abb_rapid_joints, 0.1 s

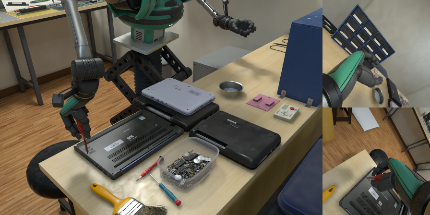R joints 10 119 -53 88 -59 71 -35, 204 -651 99, 20 12 -97, -97 -8 -21, 10, tips 16 32 124, 24 58 125, 6 56 125, -10 43 56, -22 42 51. L joints -66 59 31 137 41 22 95, 363 211 207, 37 -93 -2, -93 -36 -3, 42, tips 15 -18 124, 23 -75 126, 6 -75 125, -10 -40 66, -21 -39 60. Torso joints 228. Base. Camera 765 -1092 584, -47 72 -51, 84 54 -2
T_ROB_R: MoveAbsJ [9.5,119.2,-53.4,88.3,-59.3,71.1,-35.1], vmax, fine, tool0;
T_ROB_R: g_MoveTo 9.8;
T_ROB_R: Set_thumb [16.3,32.3,124.2];
T_ROB_R: Set_index [24.2,58.4,125.2];
T_ROB_R: Set_middle [6.2,55.8,124.8];
T_ROB_R: Set_ring [-9.8,43.5,55.8];
T_ROB_R: Set_little [-21.6,42.3,50.5];
T_ROB_L: MoveAbsJ [-66.2,58.6,31.2,137.5,41.2,22.2,94.6], vmax, fine, tool0;
T_ROB_L: g_MoveTo 41.8;
T_ROB_L: Set_thumb [14.5,-18.1,124.5];
T_ROB_L: Set_index [23.2,-74.8,125.6];
T_ROB_L: Set_middle [5.9,-74.9,125.4];
T_ROB_L: Set_ring [-10.2,-40.4,66.1];
T_ROB_L: Set_little [-21.4,-38.8,59.6];
Set_torso [228.2];
Set_base [0.0,0.0,0.0];

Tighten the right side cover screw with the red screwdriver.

T_ROB_R: MoveAbsJ [11.3,123.3,-56.1,97.0,-71.1,61.3,-51.3], vmax, fine, tool0;
T_ROB_R: g_MoveTo 0.6;
T_ROB_R: Set_thumb [18.4,48.2,119.1];
T_ROB_R: Set_index [22.8,49.4,121.8];
T_ROB_R: Set_middle [6.0,52.0,122.7];
T_ROB_R: Set_ring [-9.9,43.6,55.7];
T_ROB_R: Set_little [-21.2,42.4,50.5];
T_ROB_L: g_MoveTo 42.0;
T_ROB_L: Set_thumb [14.6,-18.2,124.5];
T_ROB_L: Set_index [23.2,-74.9,125.5];
T_ROB_L: Set_middle [5.9,-75.0,125.4];
T_ROB_L: Set_ring [-10.2,-40.5,65.6];
T_ROB_L: Set_little [-21.1,-38.8,59.6];
